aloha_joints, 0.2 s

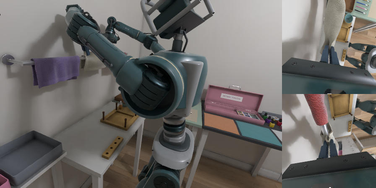R joints 119 38 -101 56 -55 102 -68, 548 -267 487, -1 35 -94, -100 -1 1, 7. L joints 117 -5 -100 37 -48 89 -45, 545 -79 488, 0 -36 -93, -100 0 0, 6. Torso joints 467. Base. Camera -58 582 586, 32 -88 -36, -92 -38 10
[2.046, -0.096, -1.751, 0.643, -0.842, 1.560, -0.787, 0.06, 2.071, 0.668, -1.761, 0.969, -0.965, 1.780, -1.181, 0.07, 0.467, 0.000, 0.000, 0.000]

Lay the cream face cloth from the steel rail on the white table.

[2.041, -0.104, -1.754, 0.624, -0.846, 1.565, -0.797, 0.06, 2.067, 0.661, -1.762, 0.956, -0.968, 1.779, -1.186, 0.06, 0.467, 0.000, 0.000, 0.000]
